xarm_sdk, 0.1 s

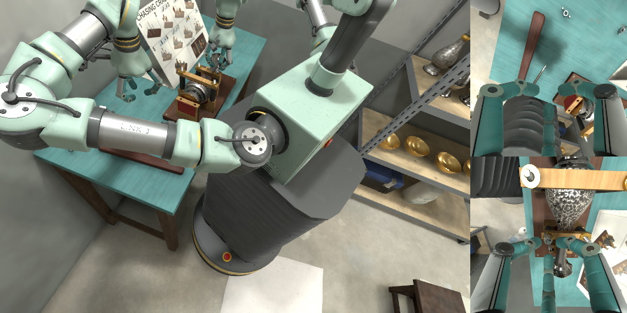R 428 -102 980, 0 0 -100, 100 -7 0, 28, tips 0 -22 146, 19 11 146, -19 11 147. L 405 248 1028, 0 0 -100, 99 -13 0, 32, tips 0 25 132, 21 -12 133, -21 -12 133. Base. Camera -83 478 1522, 27 -50 -83, -71 -68 18
right.set_servo_cartesian([428.2, -102.2, 980.1, 179.9, 0.0, 86.0])
right.set_gripper_position(166)
right.move_thumb(0.0, -22.0, 146.5)
right.move_index(18.8, 11.3, 146.5)
right.move_middle(-18.8, 11.0, 146.6)
left.set_servo_cartesian([405.0, 248.4, 1028.0, -179.9, 0.1, 82.3])
left.set_gripper_position(194)
left.move_thumb(0.0, 24.5, 132.2)
left.move_index(20.9, -12.2, 132.6)
left.move_middle(-20.7, -11.9, 132.7)
base.move(0.0, 0.0, 0.0)

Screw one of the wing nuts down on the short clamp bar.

right.set_servo_cartesian([428.0, -101.8, 979.0, 179.9, 0.0, 84.2])
right.set_gripper_position(168)
right.move_thumb(0.0, -22.3, 146.7)
right.move_index(18.9, 11.3, 146.4)
right.move_middle(-18.9, 11.5, 146.8)
left.set_servo_cartesian([405.0, 248.3, 1027.9, -179.9, 0.1, 82.3])
left.move_index(21.1, -12.4, 132.7)
left.move_middle(-20.9, -11.9, 132.8)
base.move(0.0, 0.1, 0.0)
